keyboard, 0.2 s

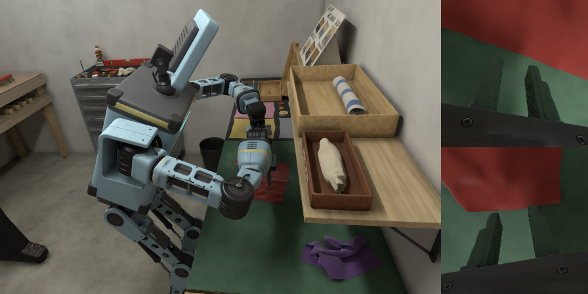R 115 753 948, 9 100 -1, 97 -9 -22, 30. L 134 761 1212, 10 99 -1, -97 10 23, 26. Base. Camera 833, -4 52 86, 100 8 0

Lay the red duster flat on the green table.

R> d12 f7 s5 e1 l1 x3 L> d29 f4 s17 k1 e1 l3
